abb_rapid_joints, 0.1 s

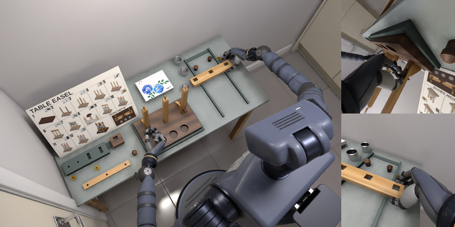R joints 9 46 -10 64 81 -39 -11, 530 -473 30, 9 40 -91, 98 -22 0, 42, tips 16 18 124, 22 74 126, 4 74 126, -13 69 121, -28 69 109. L joints 5 37 -43 97 -74 14 -17, 501 87 102, 93 -36 3, 29 80 53, 5, tips 15 -35 124, 24 -57 126, 7 -54 125, -10 -43 56, -22 -42 51. Torso joints 765. Base. Camera 105 339 1405, 28 -27 -92, -67 -74 1
T_ROB_R: MoveAbsJ [8.6,46.2,-9.5,63.9,81.0,-38.9,-10.8], vmax, fine, tool0;
T_ROB_R: g_MoveTo 41.6;
T_ROB_R: Set_thumb [15.6,17.5,124.4];
T_ROB_R: Set_index [22.1,73.9,125.5];
T_ROB_R: Set_middle [3.9,74.4,125.7];
T_ROB_R: Set_ring [-12.8,69.3,120.7];
T_ROB_R: Set_little [-27.8,68.8,109.3];
T_ROB_L: MoveAbsJ [5.2,36.8,-42.7,96.9,-73.6,14.4,-16.6], vmax, fine, tool0;
T_ROB_L: g_MoveTo 5.2;
T_ROB_L: Set_thumb [14.7,-35.4,124.2];
T_ROB_L: Set_index [24.1,-56.9,125.7];
T_ROB_L: Set_middle [6.6,-54.2,125.4];
T_ROB_L: Set_ring [-10.1,-42.7,56.2];
T_ROB_L: Set_little [-21.6,-41.8,51.2];
Set_torso [764.9];
Set_base [0.0,0.0,0.0];

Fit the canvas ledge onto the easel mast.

T_ROB_R: MoveAbsJ [8.3,46.7,-9.5,64.7,80.9,-39.2,-10.0], vmax, fine, tool0;
T_ROB_R: g_MoveTo 27.2;
T_ROB_R: Set_thumb [17.4,56.6,111.4];
T_ROB_R: Set_index [20.1,50.7,118.5];
T_ROB_R: Set_middle [4.1,60.2,121.3];
T_ROB_R: Set_ring [-11.7,66.9,120.4];
T_ROB_R: Set_little [-27.7,68.6,109.3];
T_ROB_L: MoveAbsJ [5.3,36.8,-42.6,96.8,-73.6,14.4,-16.6], vmax, fine, tool0;
T_ROB_L: g_MoveTo 0.0;
T_ROB_L: Set_thumb [16.2,-42.5,122.2];
T_ROB_L: Set_index [22.7,-51.0,123.6];
T_ROB_L: Set_middle [6.8,-52.8,124.9];
T_ROB_L: Set_ring [-10.3,-42.8,55.9];
T_ROB_L: Set_little [-21.1,-41.7,51.5];
